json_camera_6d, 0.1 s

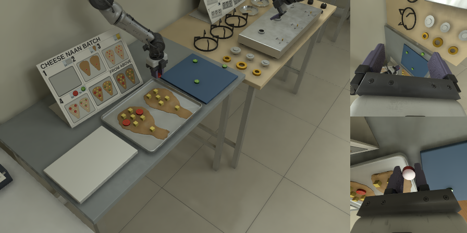R -87 -212 1593, -1 69 72, 70 -52 50, 27. L 456 -531 1580, -55 16 82, 53 82 20, 94. Base. Camera 1065, 1 -69 -72
{"right": {"position": [-0.087, -0.212, 1.593], "rotation": [-0.719, -0.506, 0.477, 0.695, -0.516, 0.500], "gripper": 0.027}, "left": {"position": [0.456, -0.531, 1.580], "rotation": [0.646, -0.547, 0.533, 0.534, 0.822, 0.197], "gripper": 0.094}, "base": [0.000, 0.000, 0.000]}

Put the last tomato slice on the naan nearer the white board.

{"right": {"position": [-0.095, -0.164, 1.543], "rotation": [-0.645, -0.555, 0.525, 0.764, -0.463, 0.449], "gripper": 0.025}, "left": {"position": [0.457, -0.530, 1.580], "rotation": [0.646, -0.547, 0.533, 0.534, 0.822, 0.197], "gripper": 0.094}, "base": [0.000, 0.000, 0.000]}
